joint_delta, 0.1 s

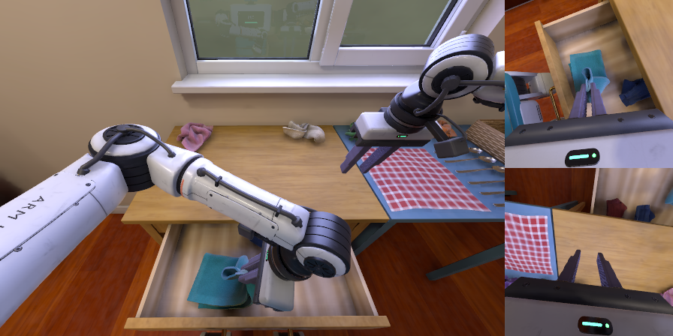R joints 119 58 -110 114 -86 79 -126, 473 -267 969, 25 0 -97, 0 100 0, 41. L joints 85 -7 -101 108 88 -105 14, 263 14 828, 8 41 -91, 98 -21 0, 10. Torso joints 317. Base. Head 0 45. Camera 151 0 1289, 71 0 -71, 0 -100 0

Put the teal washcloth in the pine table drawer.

R500500500500500500500500 L488454487445495495494496 B500500500
